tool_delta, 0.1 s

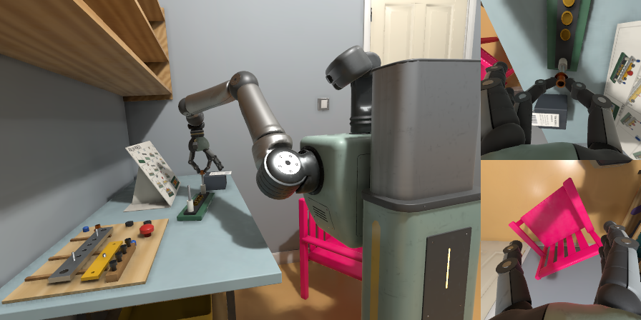R 627 204 1188, 0 100 0, -96 0 -27, 126, tips 0 -75 145, 23 74 147, 0 74 147, -23 74 147. L -184 198 1065, 5 100 0, -100 5 6, 11, tips 0 15 145, 23 -86 141, 0 -14 146, -23 -87 141. Base. Camera 338, -1 15 99, 100 6 0

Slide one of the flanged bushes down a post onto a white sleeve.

R500500500500500500500 L500500505500500500489t500496499i500500500m500506498r500499499 B500500500
